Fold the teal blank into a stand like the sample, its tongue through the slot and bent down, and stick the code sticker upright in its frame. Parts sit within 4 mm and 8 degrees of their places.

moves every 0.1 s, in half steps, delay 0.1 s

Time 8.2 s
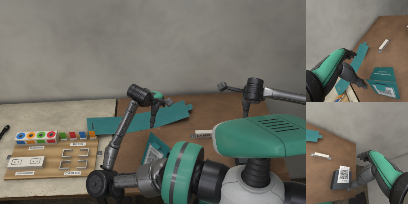C543 R574742489501600500535499594096t515488623i521606624m504606625r487607622l472604602e644703435 L491757502500600500464500407096t515512623i521394624m504394625r487393622l472396602e443765431

hold
B502503506
B506510520
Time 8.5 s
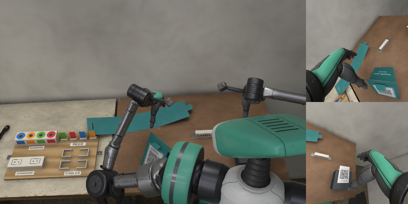C543 R574742489501600500535499594096t515488623i521606624m504606625r487607622l472604602e644703435 L491757502500600500464500407096t515512623i521394624m504394625r487393622l472396602e443765431

B511520537
B515528551
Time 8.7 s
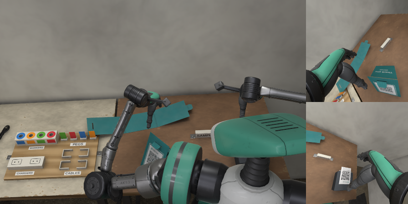C543 R569742491500600501532499595096t515488623i521606624m504606625r487607622l472604602e642703439 L485756501499600500468500405096t515512623i521394624m504394625r487393622l472396602e441765430

B517532559
B516531559
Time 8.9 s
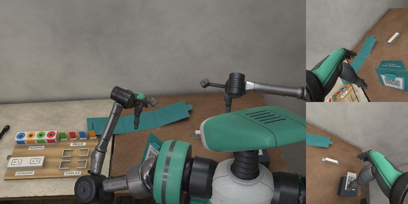C543 R555742499501600501524499597096t515488623i521606624m504606625r487607622l472604602e633703450 L470757501499600500476500403096t515512623i521394624m504394625r487393622l472396602e434765427

B514526551
B510518536
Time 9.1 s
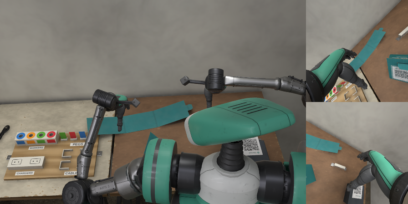C543 R538743505501600500515500599096t515488623i521606624m504606625r487607622l472604602e622703463 L454758500500600500484500401096t515512623i521394624m504394625r487393622l472396602e425765422

B505509518
hold
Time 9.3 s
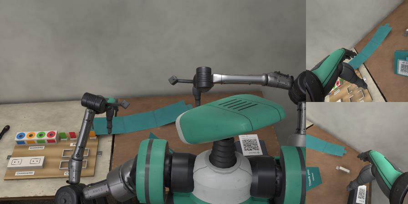C543 R530743507501600500510500599096t515488623i521606624m504606625r487607622l472604602e614703471 L446757498500600500489500401096t515512623i521394624m504394625r487393622l472396602e420765418

hold
hold
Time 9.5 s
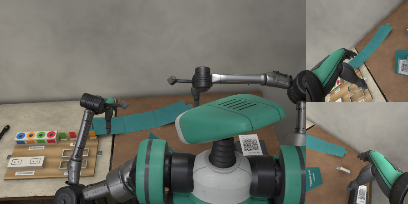C543 R531742507501600500510499599096t515488623i521606624m504606625r487607622l472604602e612703472 L446757498500600500489500401096t515512623i521394624m504394625r487393622l472396602e419765417

hold
hold
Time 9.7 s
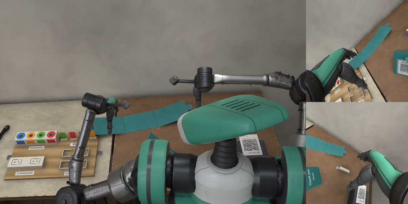C543 R532742506501600501510499599096t515488623i521606624m504606625r487607622l472604602e613703472 L447757497499600500489500401096t515512623i521394624m504394625r487393622l472396602e419765417

R499502502 L497504501
R502512501e500514504 L502512501e506522510
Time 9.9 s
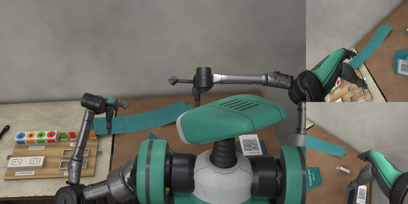C543 R531743507501600501510499599096t515488623i521606624m504606625r487607622l472604602e613703472 L447757498500600500489500401096t515512623i521394624m504394625r487393622l472396602e419765417

R502530501e500532512 L502528501e510544519
R501546503497500501500e500550516 L502544501498500499500e511562522
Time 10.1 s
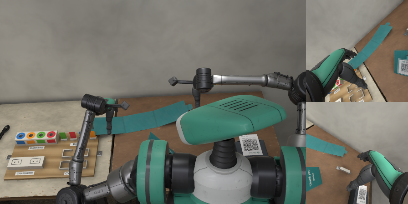C543 R531745506501600501510499599096t515488623i521606624m504606625r487607622l472604602e613704472 L447759498500600500489500401096t515512623i521394624m504394625r487393622l472396602e420767418

R500554504e501556519 L501552503e512570520
R501556503e500558521 L501556503e514572519
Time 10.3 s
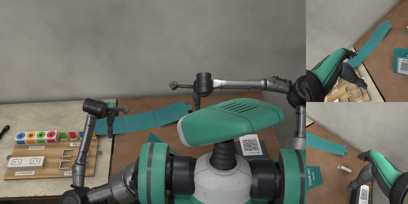C543 R531750507500600499510501599096t515488623i521606624m504606625r487607622l472604602e613709474 L447765498500600499489499401096t515512623i521394624m504394625r487393622l472396602e421773419

R500550500e500556521 L500550500499500502500e511566518
R501544498e498552520 L501546498e509560517
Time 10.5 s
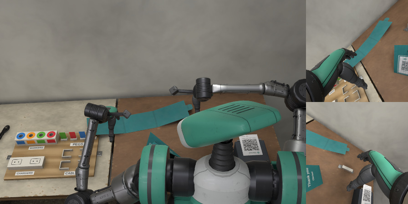C543 R531757507500600499510501599096t515488623i521606624m504606625r487607622l472604602e613716476 L447771498500600499489499401096t515512623i521394624m504394625r487393622l472396602e423782421

R501540498e499548518 L501540498e506556517
R500538500e497546517 L500538500e505554519
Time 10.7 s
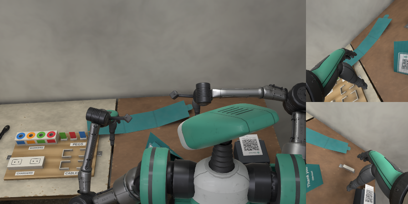C543 R531762507500600499510500599096t515488623i521606624m504606625r487607622l472604602e613722478 L447776498499600499489499401096t515512623i521394624m504394625r487393622l472396602e424788423

R498536499e496546519 L500536500e505552519
R499534497e497544517 L499534497e504552518
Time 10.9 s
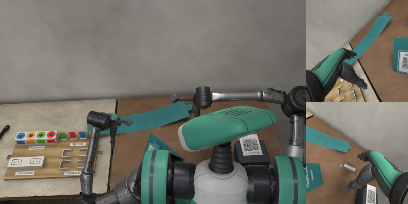C543 R531766507500600500510500599096t515488623i521606624m504606625r487607622l472604602e613727480 L447780498499600499489499401096t515512623i521394624m504394625r487393622l472396602e424794425

R500530496e497542517 L499530497501500498500e502550522
R500520496501500498500e496540516 L499522497e498546529
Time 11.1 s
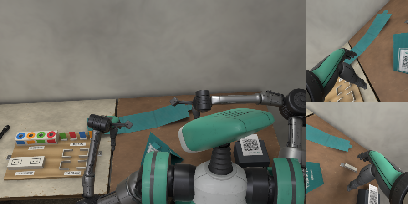C543 R531770507500600500510500599096t515488623i521606624m504606625r487607622l472604602e613732482 L447784498499600499489499401096t515512623i521394624m504394625r487393622l472396602e425800427

L499508497502500501500e498526524
R499496497 L501498498
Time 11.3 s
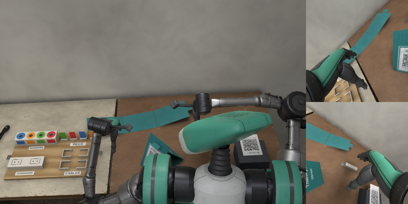C543 R531772507501600500510500599096t515488623i521606624m504606625r487607622l472604602e612736484 L447786498500600499489499401096t515512623i521394624m504394625r487393622l472396602e425805430

R500494496502500501500
hold
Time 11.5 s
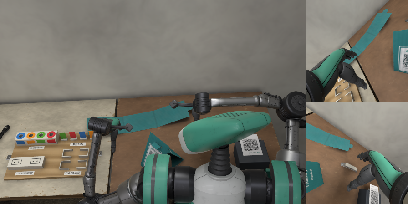C543 R531771507501600500510499599096t515488623i521606624m504606625r487607622l472604602e612737484 L447785498499600500489500401096t515512623i521394624m504394625r487393622l472396602e425806432

hold
R504508514499498502500t500501501i500499501m500498500r500498500l500499501e508498498 L487490502t500499500i500501500m500502500r500502500l500501501e490486494
